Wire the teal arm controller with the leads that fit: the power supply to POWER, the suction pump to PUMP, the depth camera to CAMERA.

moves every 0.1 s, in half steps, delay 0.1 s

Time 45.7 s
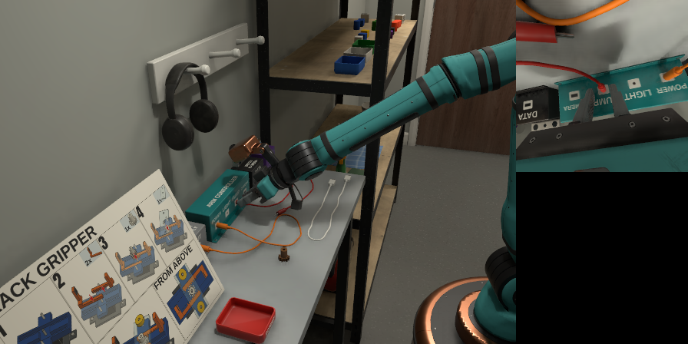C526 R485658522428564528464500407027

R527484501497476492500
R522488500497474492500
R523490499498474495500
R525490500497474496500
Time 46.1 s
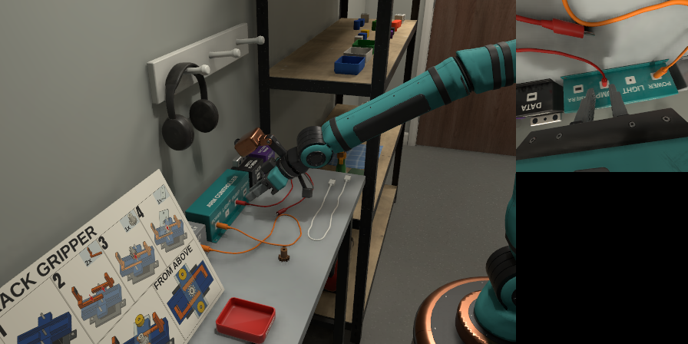C526 R490655522429568518476501403025

R525490500498474499503
R527490501498472499497
R531492501500468500500
R536494501500462500497
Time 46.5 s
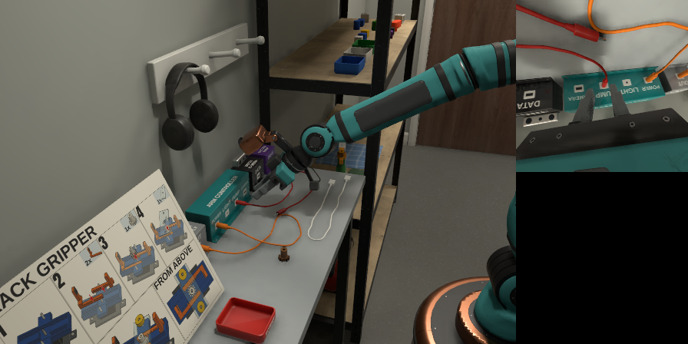C526 R494653522428569507490500401023

R541494504499456502500
R546494504499452502500
R547494505500448504500
R550494504499448506500
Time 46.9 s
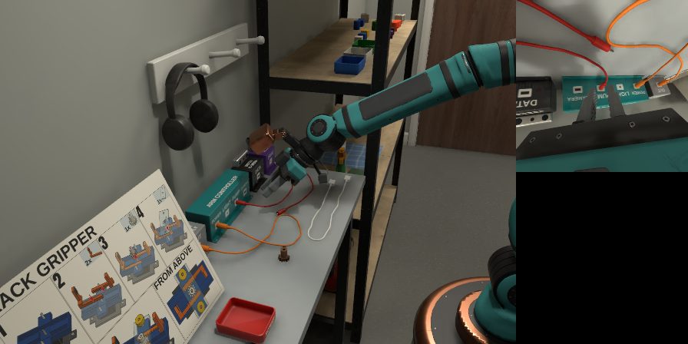C526 R500653523428569491512500401020

R552496505499448506500
R552500505497448505503
R550506504497446505500
R548514503497446505500
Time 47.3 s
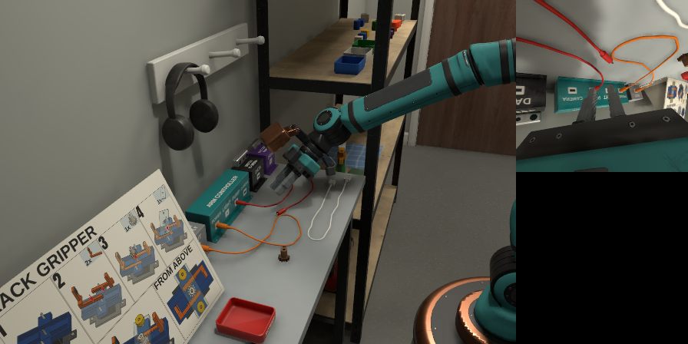C526 R507653523432567471539500408020

R539524498496450503500
R526534493496456503503
R514534491497468501503
R505524491497480501496
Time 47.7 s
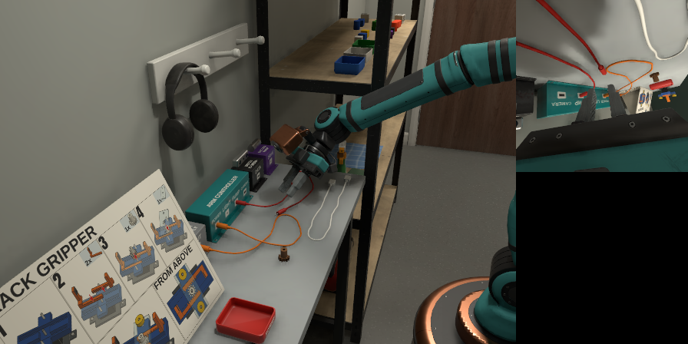C526 R514656524440565452563500422023

R503510495
hold
hold
hold
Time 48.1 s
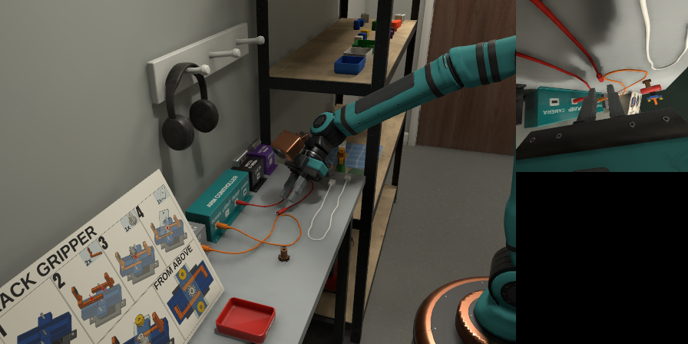C526 R514659523444564447569500428019

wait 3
R495510493
R489522487
R483532484
R483532484
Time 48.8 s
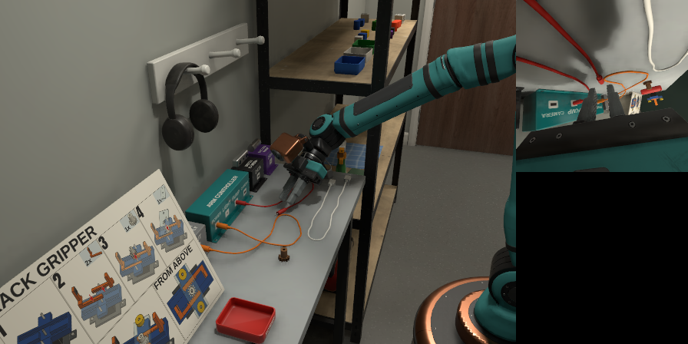C526 R513661522445564447569500428019

R488528489
R493522492
hold
hold
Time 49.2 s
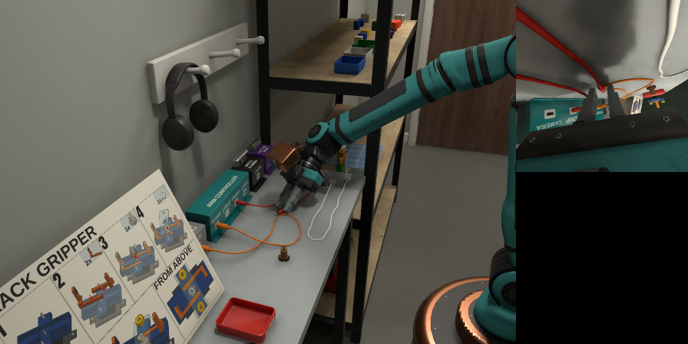C526 R511666520445564447569500428019

R501500498
R501498498502500501481
hold
hold
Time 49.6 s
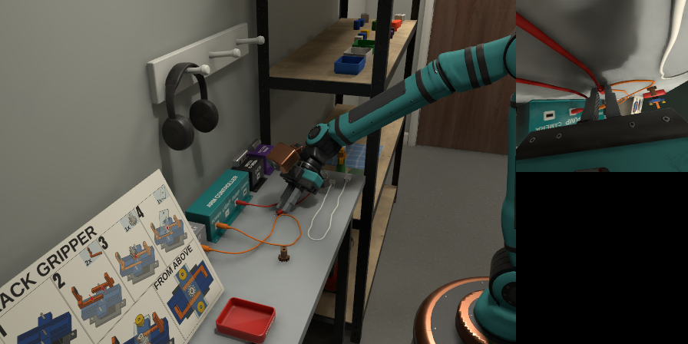C526 R511666520445564447569500428011

R502498501500500500500
hold
hold
hold
R502480505
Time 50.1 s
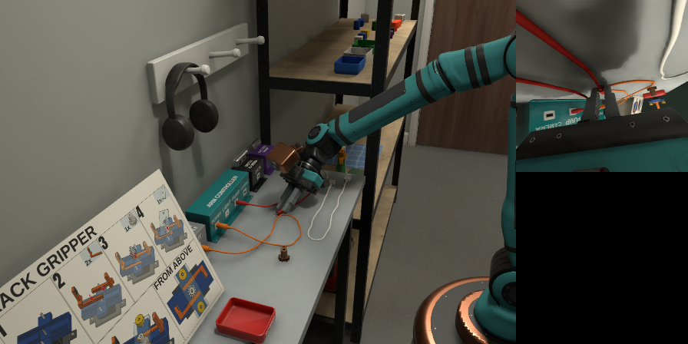C526 R511666520445564447569500428010

R503462511
R506444519
R507438522
R505452516
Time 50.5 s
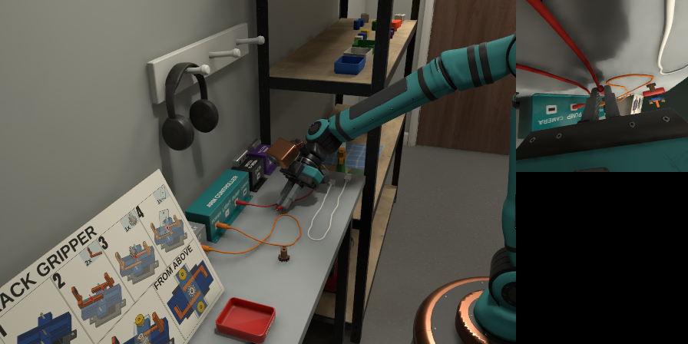C526 R511662521445564447569500428010

hold
R501488503
R502494501
hold
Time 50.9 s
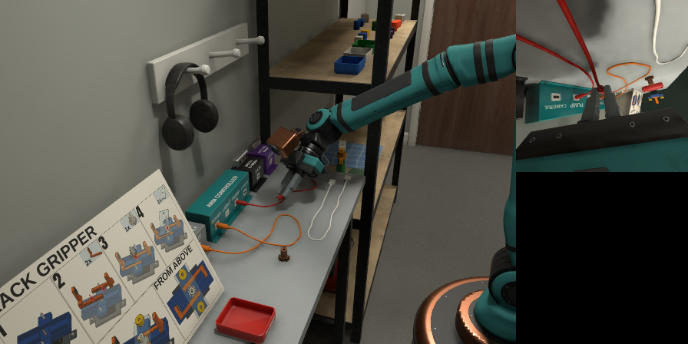C526 R511657523445564447569500428010

hold
R507496517500512500500
R513494536500524500500
R518492555500536500500
